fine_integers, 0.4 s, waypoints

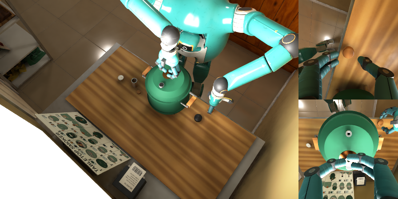R 424 -33 1174, 8 -1 -100, 29 96 2, 5, tips 0 -13 130, 12 5 129, -12 13 131. L 407 208 935, 0 -1 -100, 100 -9 0, 46, tips 0 32 145, 12 -31 146, -12 -31 147. Base. Camera 959 131 2087, -38 -20 -90, -34 94 -6
42384,-3306,117407,4570,30242,103,541,0,-1347,12997,1152,511,12895,-1152,1296,13128,40727,20811,93510,23115,21169,-164,4616,0,3223,14537,1152,-3093,14634,-1151,-3114,14651,0,0,0

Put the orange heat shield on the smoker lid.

42259,-3220,117338,4656,30244,166,0,0,-921,12706,1152,582,12899,-1152,656,12766,40749,20762,93456,23116,21171,-169,4650,0,3328,14543,1152,-3158,14562,-1152,-3178,14579,12,13,0
